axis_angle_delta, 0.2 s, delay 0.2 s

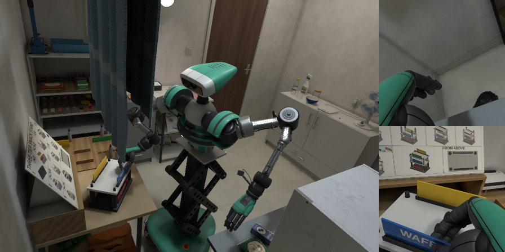R 455 -61 173, 44 31 -84, 71 -70 11, 0, tips 15 39 124, 24 53 125, 6 52 125, -10 43 56, -22 42 51. L 171 482 151, -5 0 -100, -100 -1 5, 96, tips 15 12 123, 21 -106 124, 4 -106 125, -13 -107 122, -28 -104 102. Base. Camera 907 877 1014, -60 -65 -47, -77 62 13

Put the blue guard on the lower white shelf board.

right position: -0.1 -0.1 -0.6; rotation: -0.68 0.73 0.00 2.2; gripper: 0.0; thumb: 0.1 1.1 -0.4; index: -0.1 -0.5 -0.2; middle: 0.0 -0.7 -0.3; ring: 0.0 -0.1 0.0; little: 0.0 0.0 0.0
left position: 0.0 0.0 0.0
base: 0.0 0.0 0.0
